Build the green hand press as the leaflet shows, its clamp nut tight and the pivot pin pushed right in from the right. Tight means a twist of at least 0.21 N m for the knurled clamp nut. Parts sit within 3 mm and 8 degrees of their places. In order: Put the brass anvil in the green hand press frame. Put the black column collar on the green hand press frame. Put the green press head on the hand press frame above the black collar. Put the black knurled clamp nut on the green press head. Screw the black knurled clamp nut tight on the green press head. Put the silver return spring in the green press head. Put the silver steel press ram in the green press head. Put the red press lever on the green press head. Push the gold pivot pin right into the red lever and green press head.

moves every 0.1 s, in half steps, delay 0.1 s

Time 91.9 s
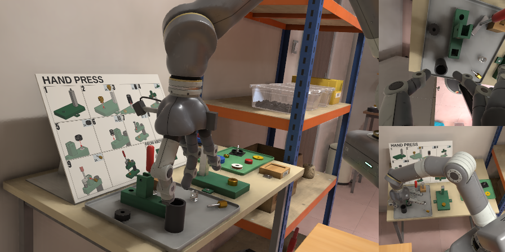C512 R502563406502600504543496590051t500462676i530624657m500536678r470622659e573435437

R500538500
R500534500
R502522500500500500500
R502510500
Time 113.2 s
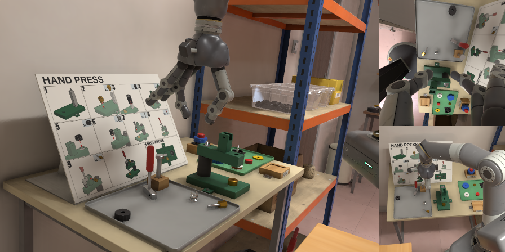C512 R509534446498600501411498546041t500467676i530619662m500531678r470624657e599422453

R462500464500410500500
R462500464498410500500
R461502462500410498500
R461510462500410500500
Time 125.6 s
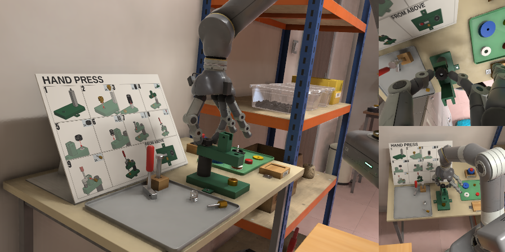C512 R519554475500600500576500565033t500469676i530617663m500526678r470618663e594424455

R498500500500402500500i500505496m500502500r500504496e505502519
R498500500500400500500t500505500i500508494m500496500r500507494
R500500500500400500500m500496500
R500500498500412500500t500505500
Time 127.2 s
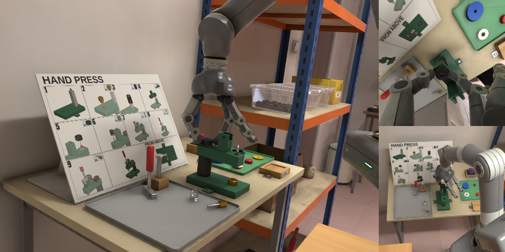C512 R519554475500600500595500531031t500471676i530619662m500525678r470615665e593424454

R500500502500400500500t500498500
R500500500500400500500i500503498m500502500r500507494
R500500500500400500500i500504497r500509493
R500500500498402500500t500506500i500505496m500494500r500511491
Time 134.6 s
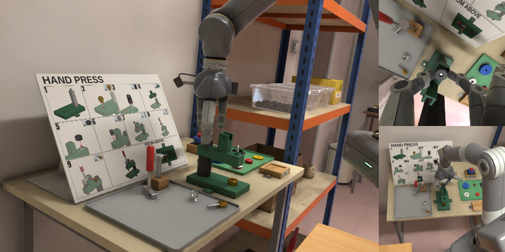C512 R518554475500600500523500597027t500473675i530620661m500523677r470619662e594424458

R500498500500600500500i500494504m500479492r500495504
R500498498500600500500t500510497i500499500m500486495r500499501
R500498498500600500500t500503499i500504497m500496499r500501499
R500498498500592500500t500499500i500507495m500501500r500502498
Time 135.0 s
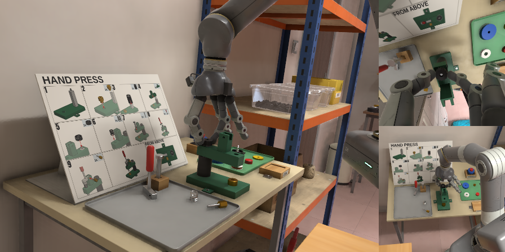C512 R519554475500600500585500553026t500473675i530606671m500522677r470611668e594424456

R500500500500528500500t500497500m500502500r500503498
R500500500500446502500t500497500m500502500r500500501
R500500502500406500500t500497500
R500500500500400500500t500499500r500501500
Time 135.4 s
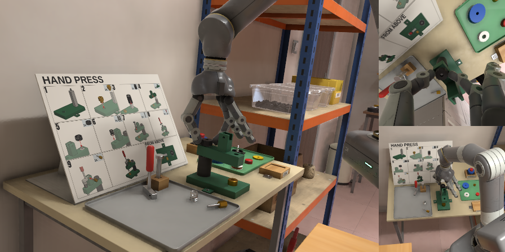C512 R519554475500600500593500536031t500471676i530609670m500525678r470613667e594424455

R500500500500400500500i500508494m500502500r500505496
R500500500500398500500i500511492r500509493
R500500500500398500500t500504500i500515488m500495500r500511491
R498500500500398500500m500495500
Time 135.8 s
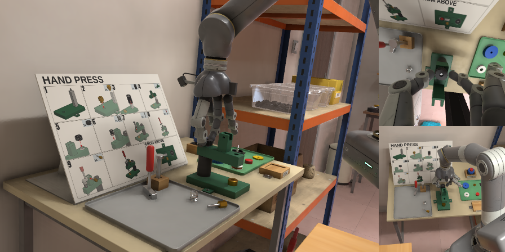C512 R519554475500600500541500591034t500470676i530612667m500527678r470614666e594424457

R498500500500408500500t500504500i500508493m500495500e503502520
R500500500500476500500t500501500m500497499
R502500502498558500500t500506498i500499501m500489496r500499500
R502500500498598500500t500512496i500495504m500482493r500495504
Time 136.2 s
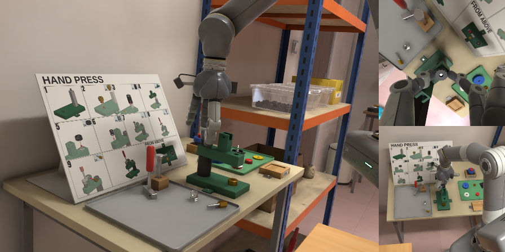C512 R518554475500600500488500599029t500472676i530623658m500523678r470623658e595424460

R502500500500604500500t500515495i500491507m500479492r500492507
R500498500500602500500i500491507m500479492r500493506
R500498498500602500500i500492506r500494504
R500498498500600500500t500509497i500497502m500486495r500497502
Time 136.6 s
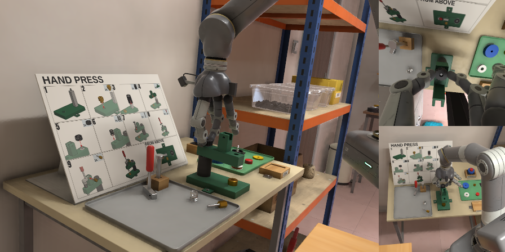C512 R519554475500600500560500580026t500473675i530616664m500522677r470615666e594424457

R500498498500598500500t500502499i500503498m500497499r500503498
R500500498500588500500t500499500i500505496m500501500r500507495
R500500500500520500500t500497500m500502500
R500500500500440500500t500496500m500502500
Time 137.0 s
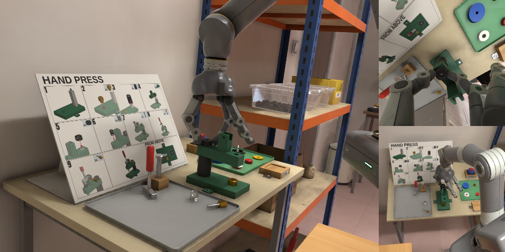C512 R519554475500600500598500519028t500473675i530616665m500524678r470611668e593424454

R500500500500404500500t500497500
R500500502500400500500t500499500e505500519
R500500502500400500500t500501500
R498500502500400500500t500501500i500502499m500501500r500505496
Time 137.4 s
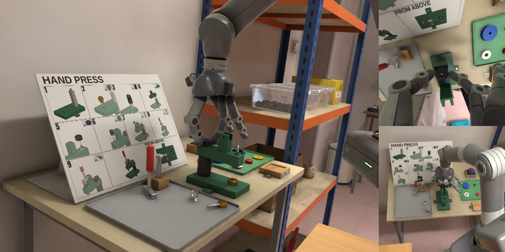C512 R519554475500600500571500570033t500469676i530617663m500526678r470612667e594424456

R498500500500398500500t500504500i500508494m500495500r500512490
R500500500500398500500t500504500r500512490
R500500500500412500500t500504500
R500500500500486500500t500502500m500496499
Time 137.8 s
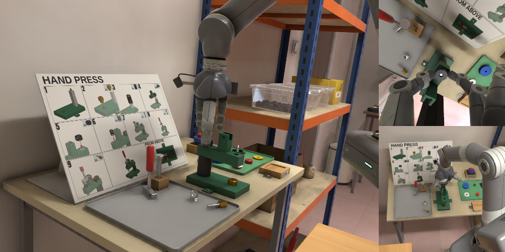C512 R518554475500600500501500600030t500471676i530622659m500525678r470620661e594424459

R502500500500564500500t500507498i500499501m500487496r500499501
R502500500500598500500t500513496i500495504m500480492r500494505
R502500500498604500500t500514495i500491507m500478491r500490508
R500500500500602500500t500515495i500491507m500478492r500491507
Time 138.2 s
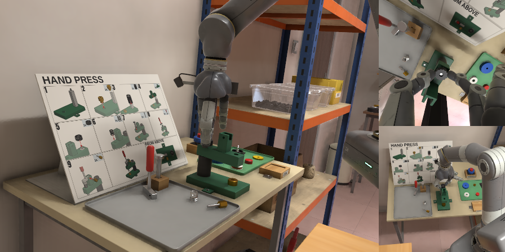C512 R519554475500600500527500596026t500473676i530621660m500522678r470622660e594424458

R500498500500600500500i500492506m500479492r500492506e499500492
R500498498500598500500t500509498i500497502m500487496r500498502
R500498500500598500500t500501499i500503498m500497499r500503498
R500498498500584500500t500498500i500506496m500501500r500505496
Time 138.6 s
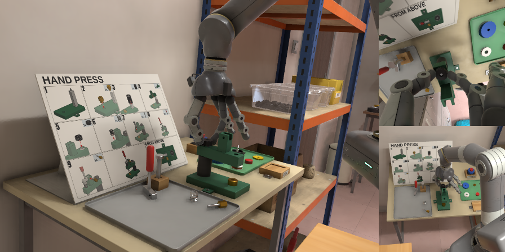C512 R519554475500600500587500550026t500473675i530611668m500522678r470612667e594424455

R500500500500512500500t500497500m500502500
R500500500500436500500t500497500m500502499
R500500502500404500500i500501499r500504497
R498500500500400500500
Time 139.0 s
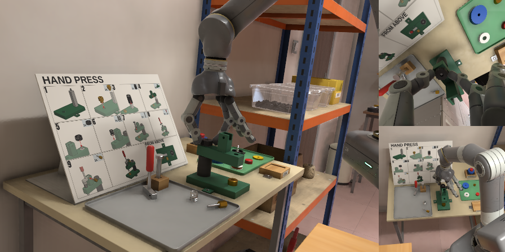C512 R519554475500600500592500540031t500471676i530616665m500525678r470614666e594424455

R498500500500400500500t500501500i500504497m500502500r500505496
R500500500500398500500t500501500i500505496r500505496
R500500502500398500500t500505500i500510491m500497501r500507493e505500521
R500500500500398500500i500508493
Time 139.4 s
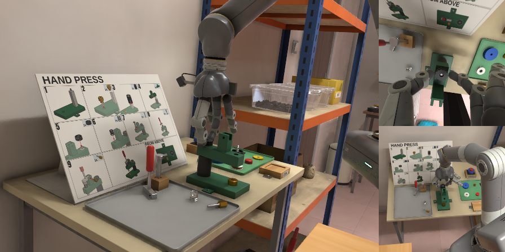C512 R518554475500600500537500593033t500470676i530617664m500527677r470618663e594424457

R500500502500416500500t500505500
R502500500500494500500t500501500m500499500
R502500500498570500500t500506498i500501499m500491497r500503497
R502500500498600500500t500512496i500497503m500482493r500499500
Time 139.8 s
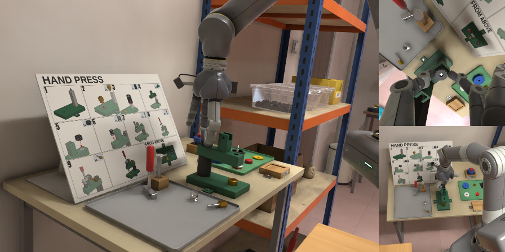C512 R518554475500600500491500600030t500472676i530622659m500525679r470619662e595424460

R500500500500604500500t500515494i500493506m500478491r500496503
R500500500500602500500t500514495i500491507m500480492r500494504
R500500500500600500500t500515495i500491507m500479492r500496503
R500498500500578500500i500493505r500498501
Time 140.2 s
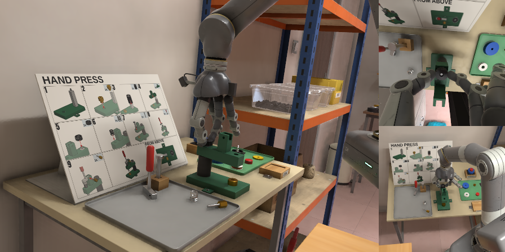C512 R519554475500600500564500577026t500474675i530616664m500523677r470611668e594424457

R500498500500540500500i500495503
Ri500497502r500501499
Rt500512496i500496503m500482493
Rt500508498i500494504m500488497r500503498
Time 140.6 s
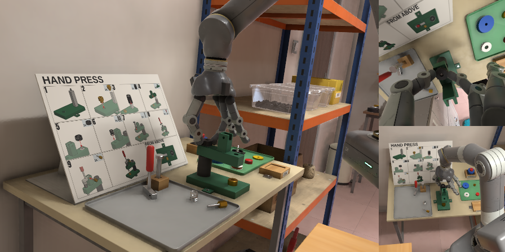C512 R519554475500600500587500549025t500474675i530609670m500523677r470604673e594424455

R500498500500518500500t500504499i500497502m500494498r500502499
R500498500500558500500t500501500i500502499m500499500r500501499
R500500500500568500500t500499500i500504497m500501500r500501499
R500500500500504500500t500498500m500502500
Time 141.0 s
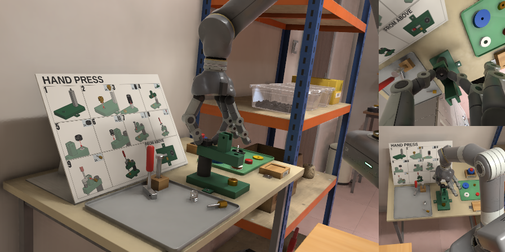C512 R519554475500600500595500531027t500473676i530606672m500524678r470604673e593424454

R500500500500432500500t500497499i500504497r500497502
R500500502500402500500i500505497m500501499
R500500502500400500500i500510493m500502500r500500501e505500519
R500500500500400500500t500499500i500506496r500512492
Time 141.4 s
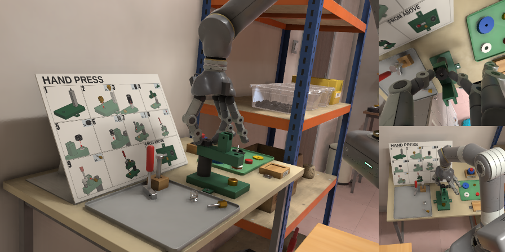C512 R519554475500600500581500559032t500470675i530606672m500526678r470602674e594424455

R500500500500398500500i500510492r500515490
R498500500500398500500t500503501i500513489m500496500r500520484
R498500500500398500500
R500500500500424500500t500504501m500495500
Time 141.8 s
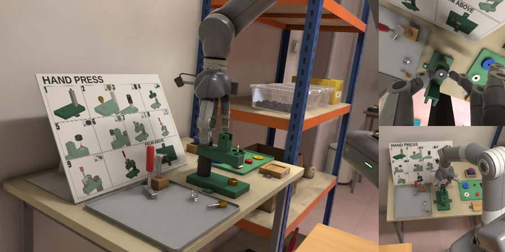C512 R518554475500600500516500599033t500470675i530615665m500527678r470615666e594424459

R502500500500504500500t500501500m500499500r500507494
R502500500500574500500t500506498i500503497m500491497r500504497
R500500500498600500500t500511496i500499501m500483494r500499501
R500500500498604500500t500514495i500495504m500479492r500493506
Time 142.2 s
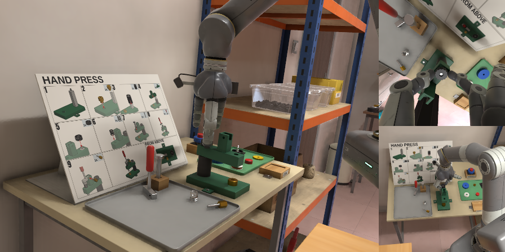C512 R519554475500600500511500599029t500472676i530620661m500524678r470622660e594424458

R500500500500602500500i500493505r500491507
R500498500502600500500t500514495i500493505m500479492r500491507e499500492
R500498498500598500500t500507498i500499501m500489497r500499501
R500498500500598500500t500499500i500505497m500500501r500506496
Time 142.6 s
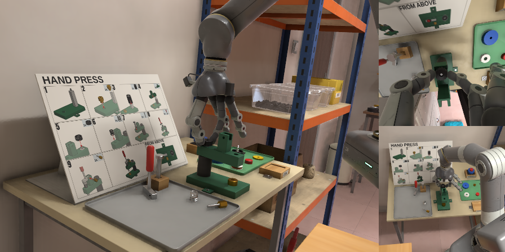C512 R519554475500600500578500562026t500473675i530612667m500522677r470614666e594424456

R500498498500572500500t500498500m500501500
R500500500500496500500t500497500m500502499
R500500500500426500500t500497500m500502499
R500500502500400500500r500501500
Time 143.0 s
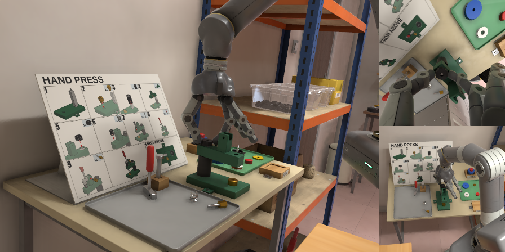C512 R519554475500600500597500526030t500471675i530616665m500525678r470618662e593424454

R500500502500400500500t500499500
R500500500500400500500i500505496m500502500r500502499
R498500500500398500500i500506495r500503497
R498500500500398500500t500504500i500509492m500496500r500506495
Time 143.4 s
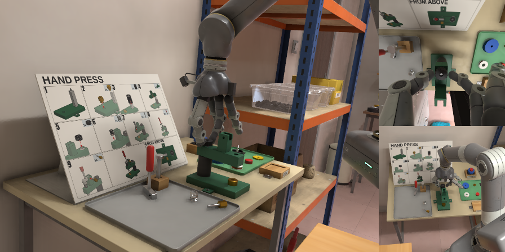C512 R519554475500600500552500586034t500469676i530616664m500526678r470619662e594424457

R500500500500398500500m500496500
R500500500500430500500t500504500
R500500502500512500500t500499500m500496500e501500506
R502500500498578500500t500504499i500502498m500494499r500499501
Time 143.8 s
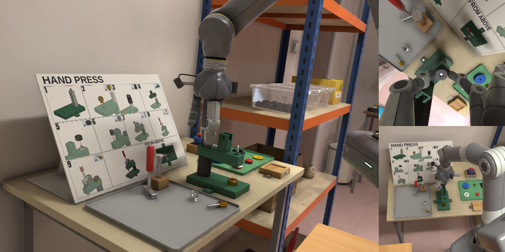C512 R518554475500600500485500599029t500472676i530622660m500524678r470624657e595424459

R502500500498602500500t500509497i500499501m500487495r500496504
R502500498500604500500t500515495i500495504m500480492r500492506
R500500500500602500500i500492506r500492507
R500500500500598500500i500492506r500493505
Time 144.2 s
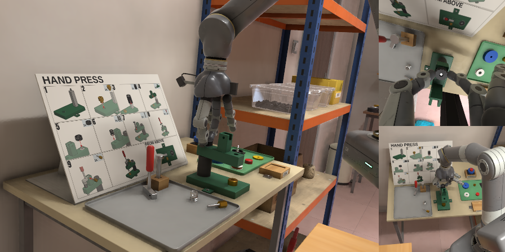C512 R519554475500600500551500586026t500473675i530620662m500522677r470621661e594424457

R500500498500598500500t500506498i500499501m500491497r500500501
R500498498500598500500t500499500i500505496m500501500r500503497
R500498498500566500500t500498500m500501500r500505496
R500500500500488500500t500497500m500502500r500505496
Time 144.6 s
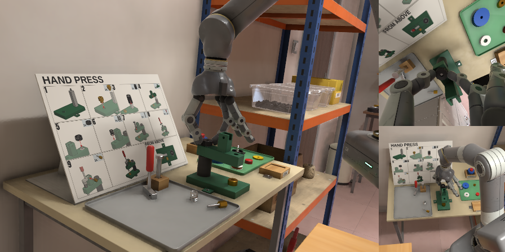C512 R519554475500600500596500527027t500473675i530616664m500523677r470614666e594424454

R500500502500422500500r500505496
R498500502500400500500t500498500i500504497r500505496
R498500500500398500500
R500500500500398500500t500501500e505500519
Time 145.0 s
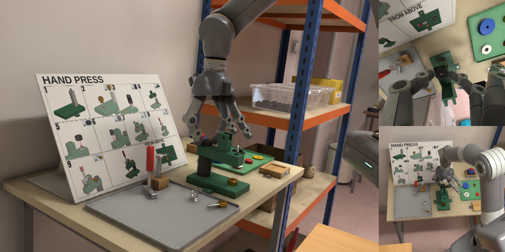C512 R519554475500600500579500561032t500470675i530616665m500525678r470618663e594424455

R500500500500398500500t500499501i500505496r500504496
R500500502500398500500t500504501i500506494m500496501r500505496
R500500500500398500500
R500500500500438500500t500505500i500504496m500496500
